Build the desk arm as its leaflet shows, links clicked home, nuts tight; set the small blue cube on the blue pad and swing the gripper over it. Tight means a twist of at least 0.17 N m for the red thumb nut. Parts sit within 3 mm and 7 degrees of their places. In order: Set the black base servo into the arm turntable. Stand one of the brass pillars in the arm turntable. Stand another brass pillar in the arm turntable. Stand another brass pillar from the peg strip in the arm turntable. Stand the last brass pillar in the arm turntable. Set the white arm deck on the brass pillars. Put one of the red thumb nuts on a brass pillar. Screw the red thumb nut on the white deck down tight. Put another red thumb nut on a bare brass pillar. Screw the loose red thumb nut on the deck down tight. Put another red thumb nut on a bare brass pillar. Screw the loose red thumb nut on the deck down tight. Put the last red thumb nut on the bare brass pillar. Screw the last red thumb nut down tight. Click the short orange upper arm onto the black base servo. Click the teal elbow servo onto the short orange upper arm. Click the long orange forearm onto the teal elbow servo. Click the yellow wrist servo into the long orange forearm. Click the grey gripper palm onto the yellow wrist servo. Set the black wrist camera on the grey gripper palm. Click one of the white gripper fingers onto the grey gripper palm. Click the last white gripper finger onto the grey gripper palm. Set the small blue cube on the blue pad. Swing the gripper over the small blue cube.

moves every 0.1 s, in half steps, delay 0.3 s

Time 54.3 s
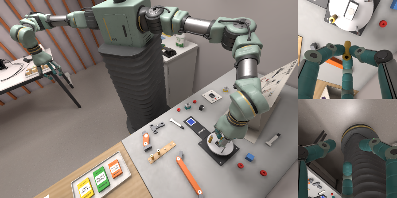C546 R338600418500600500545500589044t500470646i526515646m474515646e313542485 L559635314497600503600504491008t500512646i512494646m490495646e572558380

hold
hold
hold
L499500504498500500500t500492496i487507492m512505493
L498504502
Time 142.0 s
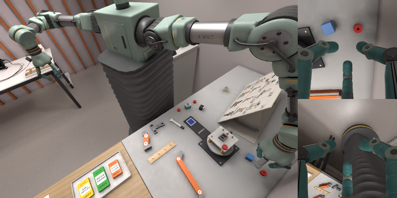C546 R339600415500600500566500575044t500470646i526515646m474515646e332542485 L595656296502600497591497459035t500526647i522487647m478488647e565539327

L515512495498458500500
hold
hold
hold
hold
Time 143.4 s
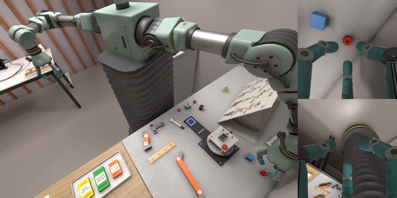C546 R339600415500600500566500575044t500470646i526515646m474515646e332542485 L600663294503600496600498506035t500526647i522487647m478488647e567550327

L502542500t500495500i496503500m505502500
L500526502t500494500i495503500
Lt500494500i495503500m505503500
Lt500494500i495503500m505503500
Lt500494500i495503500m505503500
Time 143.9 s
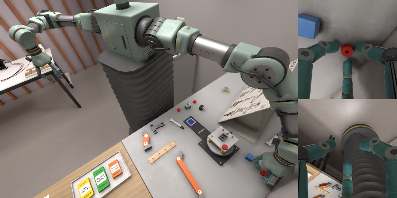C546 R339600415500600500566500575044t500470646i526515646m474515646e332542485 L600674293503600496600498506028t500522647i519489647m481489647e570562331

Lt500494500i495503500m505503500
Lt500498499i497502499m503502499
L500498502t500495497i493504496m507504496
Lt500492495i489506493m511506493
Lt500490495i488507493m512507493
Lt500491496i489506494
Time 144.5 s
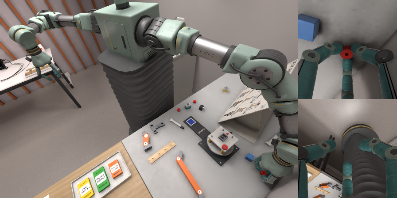C546 R339600415500600500566500575044t500470646i526515646m474515646e332542485 L600674293503600496600497506018t500516648i515491648m485491648e570562331

hold
hold
L501474504500498500500
L497450507500494500500
L489428516500474502500
L475424533500450502500
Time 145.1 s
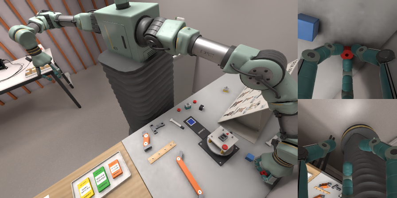C546 R339600415500600500566500575044t500470646i526515646m474515646e332542485 L600675293503600496600498506016t500515646i514492646m485492647e570562331

L462426551500420502500
L454432563500400502500
L449436570500388502500
L447438572500386502500
L447440572500384502500
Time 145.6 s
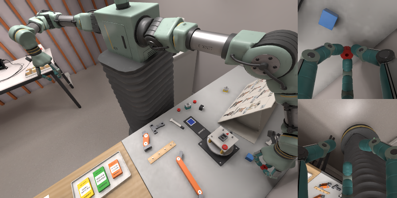C546 R339600415500600500566500575044t500470646i526515646m474515646e332542485 L595661298503600497593498538016t500515646i514492646m485492647e563541324

L447440572500384502500
L445440572500384502500
L445440572500386500500
L447452568500390500500
L454470563502400500500
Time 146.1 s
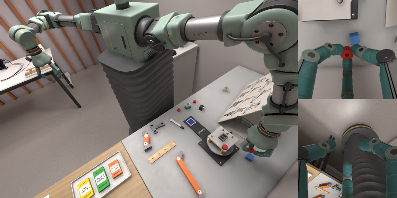C546 R339600415500600500566500575044t500470646i526515646m474515646e332542485 L584648313504600499531499595016t500515646i514492646m485492647e556523324

L469502544502430500500
L486528523
L495532509
hold
hold
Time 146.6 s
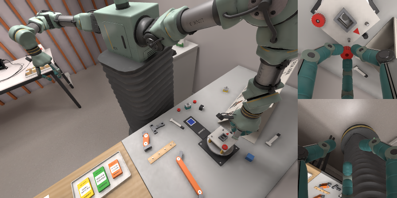C546 R339600415500600500566500575044t500470646i526515646m474515646e332542485 L574642325504600502461499592016t500515646i514492646m485492647e554516326

hold
hold
L500500502498500502500
L502502502
L502510502i489505495
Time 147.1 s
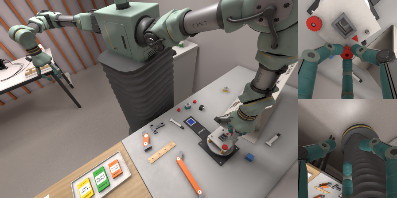C546 R339600415500600500566500575044t500470646i526515646m474515646e332542485 L573646325503600503459499591016t500515646i514492646m485492647e556518326

L502514502
L500518502
L500516502
L500510502
hold
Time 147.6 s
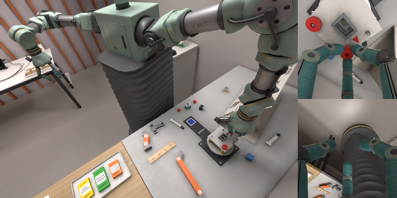C546 R339600415500600500566500575044t500470646i526515646m474515646e332542485 L574648325502600502459499591016t500515646i514492647m485492647e558520326

hold
L500500502500548500500
L501498504500588500500t500494497i491504496m509505496
L501498504500586500500t500498499i497501499m503501499
L500498502500548500500t500501500i501500500m500499500
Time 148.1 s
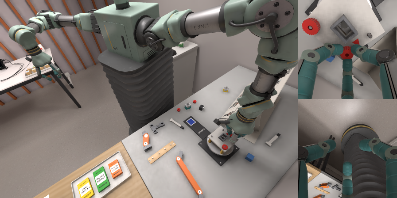C546 R339600415500600500566500575044t500470646i526515646m474515646e332542485 L574649325503600502460499592016t500515646i514492647m485492647e559522327

Lt500502500i502500500m499498500
Lt500503500i503499500m498498500
Lt500503500i504499500m497498500
Lt500503500
L503498504m499499500
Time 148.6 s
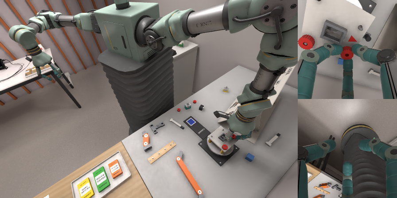C546 R339600415500600500566500575044t500470646i526515646m474515646e332542485 L574649325503600501502499600020t500518647i515491647m483491647e561521329

L503496504
L503484504497500505500
L502472502495500507500
L502474502
L502484502499500504500
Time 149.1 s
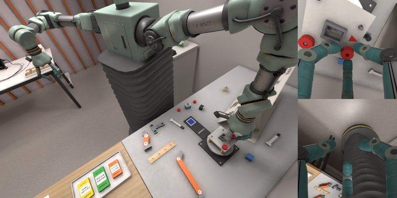C546 R339600415500600500566500575044t500470646i526515646m474515646e332542485 L574649325503600501501499600027t500521647i519490647m481490647e562521330

L500494502
hold
hold
hold
hold
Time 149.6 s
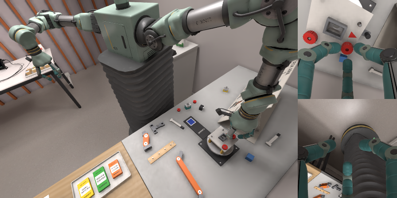C546 R339600415500600500566500575044t500470646i526515646m474515646e332542485 L574646325500600499501501600027t500521647i519489647m481489647e561518331

L501496504500458500500t500491500i495503500m506503500
L501494504500416500500t500490500
L501494504500384500500t500494500i495503500
L500496502500376500500t500496499i495503499m506503499
L500498502500376500500t500499499i498501499m502501499e471506473
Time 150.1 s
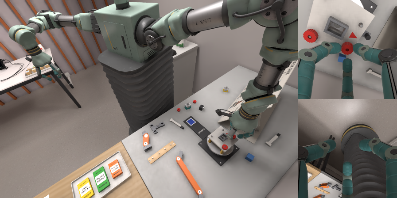C546 R339600415500600500566500575044t500470646i526515646m474515646e332542485 L574646325500600500481500598017t500514647i516491647m485491647e560518330

L500498502500376500500t500492497i491505495m509505495
L500498502500376500500t500499500i497501500m502501500
L500502502500382500500t500495497i493504496m508505496
L500508502500416500500t500489493i485509490m516509490
L500514502498464500500t500499500i499501499m501501499
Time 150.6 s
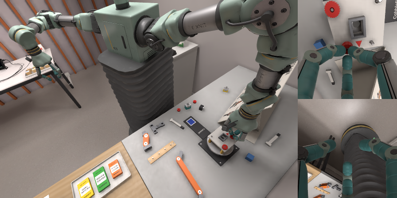C546 R339600415500600500566500575044t500470646i526515646m474515646e332542485 L574646325500600500410500543001t500508645i508495644m492495645e554520324

L500512502498536500500t500501501i500500501
L503506504500596500500
L503506504500636500500t500496498i493504496m507504496
L503506504502650500500t500491495i487508492m513508492
L503506504500652500500t500490495i487508491m514508491
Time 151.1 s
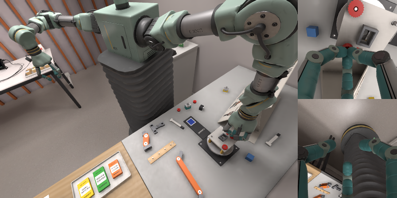C546 R339600415500600500566500575044t500470646i526515646m474515646e332542485 L574647325500600499405501530000t500507644i507496645m493496644e553521323

L503504504500652498500i488507492m513508492
L503504504500652498500t500492496m512507493
L502504502500654498500i489507493m511507493
L504504501500654500500i490506493m510506493
L502504502500654500500t500494497i491506494m509506494
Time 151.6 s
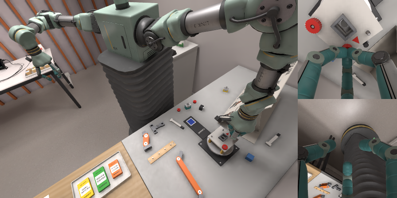C546 R339600415500600500566500575044t500470646i526515646m474515646e332542485 L574647325500600499484501599000t500506644i506496644m494496644e561520330

L502504502500652498500
L502504502500652498500i492505495m509505495
L502504500500652498500
L502504500500654500500m508505495
L502506500500654500500t500495498
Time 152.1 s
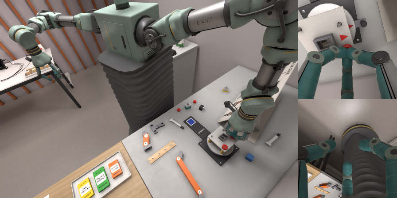C546 R339600415500600500566500575044t500470646i526515646m474515646e332542485 L574647326500600499582500557000t500506644i506496644m494496644e564519333

L502506500500654500500
L500506500500652500500
L500506502500652500500
L500506502500654500500i493504496m507504496
L498506502500654500500t500496498
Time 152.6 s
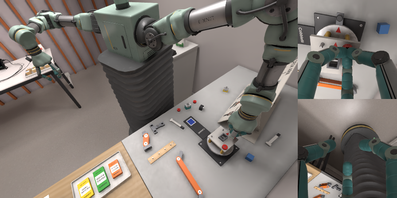C546 R339600415500600500566500575044t500470646i526515646m474515646e332542485 L574647325500600500587500451000t500506644i506496644m494496644e565519334

L498506502500654500500
L498506502500652500500i494504496
L499506504500652500500
L499506504500652500500i493504496
L499506504502654500500t500495498
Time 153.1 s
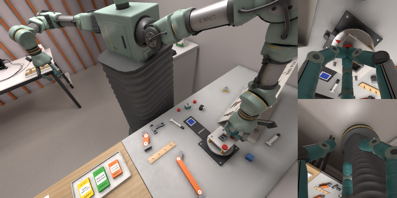C546 R339600415500600500566500575044t500470646i526515646m474515646e332542485 L574647325501600499493499400000t500507644i506496644m494496644e567519336

L499506504502646500500i492505495m508505495e519512517
L501506504502604500500
hold
hold
L501506506i493504496m507505496
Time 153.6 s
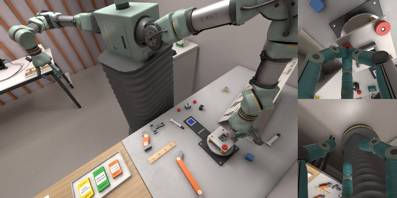C546 R339600415500600500566500575044t500470646i526515646m474515646e332542485 L574647325500600499410500456000t500506644i506496644m494496644e570520340

hold
Lm507504496
L501504506t500496498
L501498506m506504496
L501492506500494500500i494504496
L501488504500454500500
L502488502500404500500t500504502i503499502m497499502
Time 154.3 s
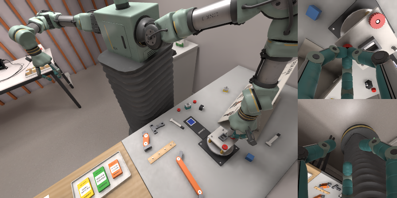C546 R339600415500600500566500575044t500470646i526515646m474515646e332542485 L574647325500600499407500462000t500506644i506496644m494496644e571520341

L500490502500368502500
L500494502498354502500
L500496500498352500500i501499501m499499501
L500498502500352500500
L500498502500352500500
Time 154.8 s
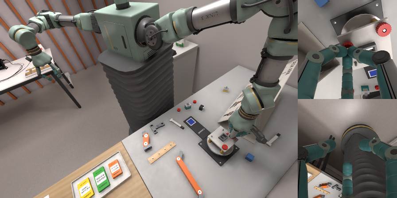C546 R339600415500600500566500575044t500470646i526515646m474515646e332542485 L574646326500600500442500419003t500510646i509495646m492495646e569518339

L500498502500352500500
L500498502500350500500
L502498502500350500500
L502498502498350500500
L500498502498352500500
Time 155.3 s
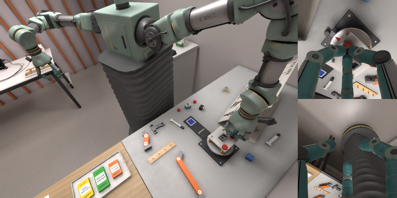C546 R339600415500600500566500575044t500470646i526515646m474515646e332542485 L574646325500600500547500412005t500511646i509495646m491495647e565518336

L500498502498352502500
L500498502500352502500
L502498502500352502500
L501498504500352500500
L501498504500352500500
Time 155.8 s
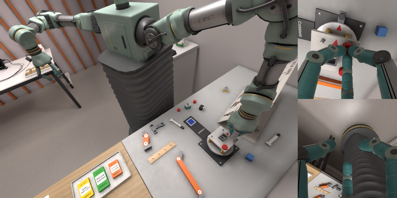C546 R339600415500600500566500575044t500470646i526515646m474515646e332542485 L574646325500600499600500505005t500511646i509495646m491495647e564518334

L498496502500352500500
L500496502498350500500
L500496502498350500500
L500498502498350502500
L500498502500352502500e473506472
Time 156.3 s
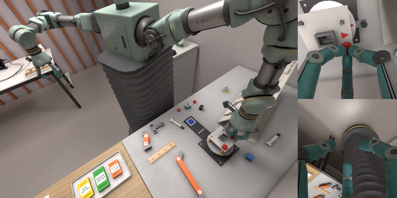C546 R339600415500600500566500575044t500470646i526515646m474515646e332542485 L574646325500600500540500592005t500511646i509495646m491495647e561518331

L502498502500352500500
L500498502500352500500
L501500504500352500500
L501502504498360500500
L500508502498400500500
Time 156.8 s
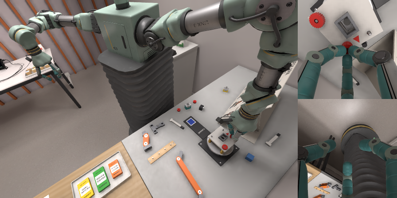C546 R339600415500600500566500575044t500470646i526515646m474515646e332542485 L574646325500600500434500575005t500511646i509495646m491495647e556519326

L500514502498456500500
L500512502500534500500
L500510502500596500500
L500510502502636500500m499499501
L500508502502650502500
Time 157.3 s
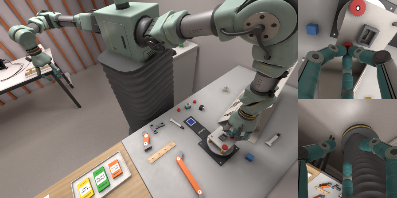C546 R339600415500600500566500575044t500470646i526515646m474515646e332542485 L574647325501600499401501510005t500511646i509495646m491495646e552522321

L498508502502654502500i501500501
L498508502502654500500m499497501
L499510504500654500500
L501510504500652500500i502500502m499497502
L501508504500654500500
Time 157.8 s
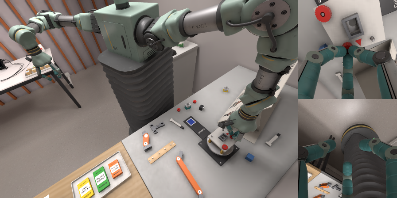C546 R339600415500600500566500575044t500470646i526515646m474515646e332542485 L574647325500600500453501588004t500511646i508494646m491496646e559520328

L501510504502654500500i503501502m499497502
L501510504502654500500
L501510504502654500500m499496502
L501510504502654500500i504501502
L501510504500654500500
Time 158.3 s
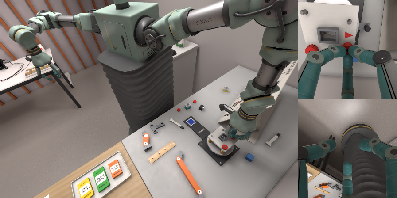C546 R339600416500600500566500575044t500470646i526515646m474515646e332542485 L574647325500600499559501581005t500511646i508494646m491496646e563519332

L503510504500652500500i504502502
L503510504500652498500i505502502
L503510504500654498500m498495502
L503510504500654498500
L503510504500654500500
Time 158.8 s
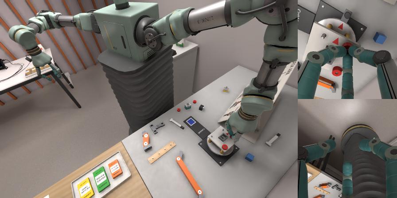C546 R339600415500600500566500575044t500470646i526515646m474515646e332542485 L574647325500600499598500483004t500511646i508494646m491496646e565519334

L503510504500654500500i506501502
L502510502500654498500i506501502
L502510502500654498500
L502510502500654498500i507501502m497494502
L502510502500654500500
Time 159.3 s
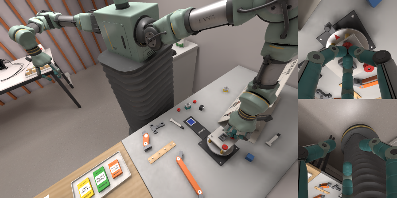C546 R339600415500600500566500575044t500470646i526515646m474515646e332542485 L574647325500600499527500404004t500511646i508495646m491496646e567519336

L502510500500654500500
L502510500500646500500i507500503m496493503
L502510500500604500500
hold
L502510500500520502500i507499503
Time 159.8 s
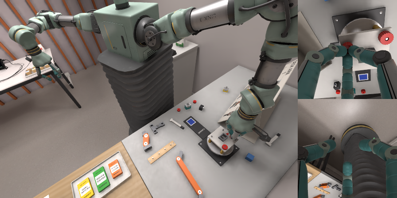C546 R339600415500600500566500575044t500470646i526515646m474515646e332542485 L574647326501600500425500434004t500511646i509495646m492496646e569520338

Lm495493504
Li507499504
hold
L500508500m494493504
L500502500
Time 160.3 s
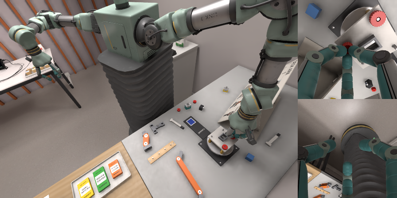C546 R339600415500600500566500575044t500470646i526515646m474515646e332542485 L574647326501600500407500462004t500511646i509495646m492495646e570520340

L500496500500494500500
L502494500500452502500
L502492498498404500500i507498503m501502499
L502494500498368500500i504498502m503505498
L500496502498356500500i497500498m504505497
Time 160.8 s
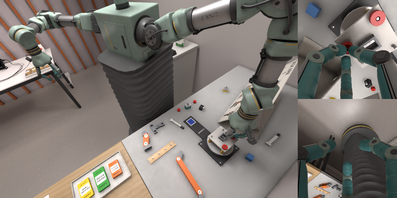C546 R339600415500600500566500575044t500470646i526515646m474515646e332542485 L574647326501600500410500456011t500511646i512496648m487489649e569519340

L498496502498352502500i494500497
L500498502500352502500m501502499
L500498502500352502500
L502498502500352500500
L500498502500352500500i499501500
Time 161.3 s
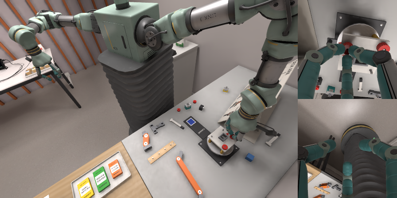C546 R339600415500600500566500575044t500470646i526515646m474515646e332542485 L574646325500600499494499400007t500511646i511494647m490494647e567518337

L500498502500350500500
L500496502500350500500
L500496502500352500500
L500498502498352500500
L501498504498352500500
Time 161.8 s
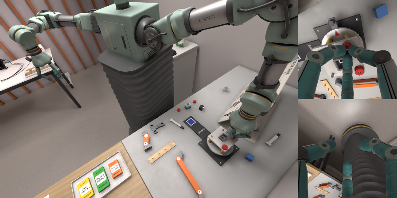C546 R339600415500600500566500575044t500470646i526515646m474515646e332542485 L574646325500600500587500451006t500511646i509495647m490495647e565518335

L501498504498350502500
L501498504500352502500
L500498502500352502500
L500498502500352500500
L500498502500350500500
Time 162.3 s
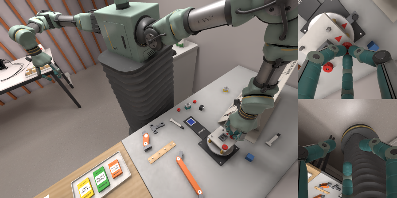C546 R339600415500600500566500575044t500470646i526515646m474515646e332542485 L574646325500600499582500557006t500511646i509495647m490495647e563518333

L500498502500350500500e483502483
L500498502498352500500
L500498502498352500500
L500496502498352502500
L500498502500352502500
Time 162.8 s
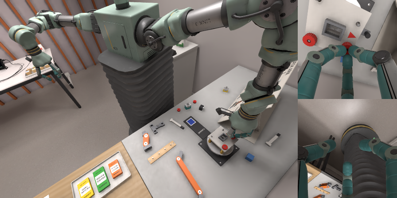C546 R339600415500600500566500575044t500470646i526515646m474515646e332542485 L574646325500600500484500599006t500511646i509495647m490495647e560519329

L500500502500352502500
L500502502500360500500
L500508502500400500500
L500512502498456500500
L501512504500534500500
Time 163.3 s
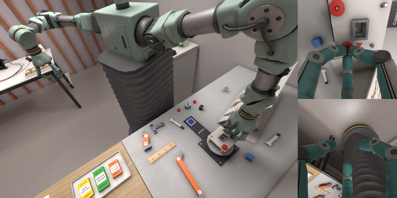C546 R339600415500600500566500575044t500470646i526515646m474515646e332542485 L574647325500600500405500530006t500511646i509495647m490495647e552521321

L501510504500596500500
L501510504500636500500i501499500
L501510504500648500500m500498501
L501510504502652500500
L499510504502654500500i501499501
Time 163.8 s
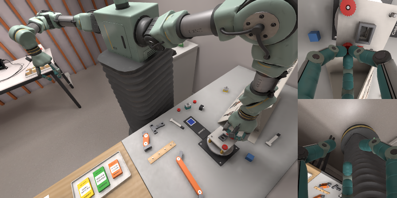C546 R339600416500600500566500575044t500470646i526515646m474515646e332542486 L574647325501600499413501550004t500511646i508495646m491496646e554521323

L498510502502654500500i501499502m499497502
L499510504502654500500m499496502
L501510504502654500500
L501510504502654500500i502500502m499496502
L501510504502654500500
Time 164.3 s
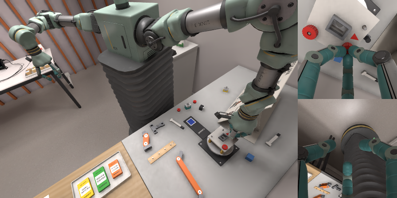C546 R339600415500600500566500575044t500470646i526515646m474515646e332542485 L574647325501600499506501600004t500511646i508494646m491496646e561520330

L500510502502654500500i503501502
L501510504500654500500m499496502
L501512504500652500500
L503512504500652500500i504501502
L503512504502654498500
